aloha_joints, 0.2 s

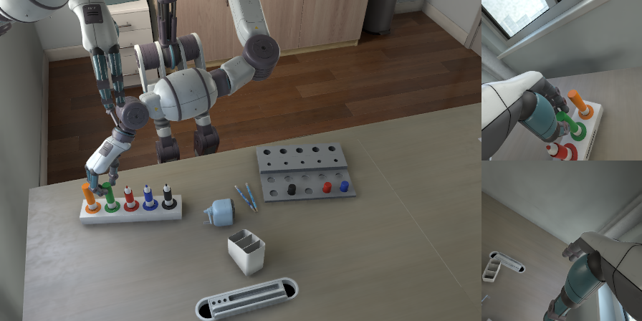R joints 100 55 -58 100 -115 96 -134, 731 -338 1368, 0 0 -100, 99 -17 0, 119, tips 21 -14 152, 30 130 154, 6 130 155. L joints 76 -3 -90 82 44 -51 32, 554 -409 890, 1 -7 -100, -48 87 -6, 17, tips 21 -37 153, 34 -74 155, 9 -76 154. Torso joints 543. Camera 1579 -429 1932, -64 30 -70, 41 91 1
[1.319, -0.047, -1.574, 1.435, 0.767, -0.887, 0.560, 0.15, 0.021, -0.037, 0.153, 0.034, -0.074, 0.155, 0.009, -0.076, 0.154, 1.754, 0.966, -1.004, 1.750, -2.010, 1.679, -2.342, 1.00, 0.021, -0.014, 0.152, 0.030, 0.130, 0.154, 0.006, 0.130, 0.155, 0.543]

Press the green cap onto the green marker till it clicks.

[1.318, -0.048, -1.574, 1.434, 0.767, -0.887, 0.559, 0.14, 0.021, -0.037, 0.152, 0.034, -0.074, 0.155, 0.009, -0.076, 0.153, 1.753, 0.966, -1.004, 1.750, -2.010, 1.678, -2.343, 1.00, 0.021, -0.014, 0.152, 0.030, 0.130, 0.154, 0.006, 0.130, 0.155, 0.543]
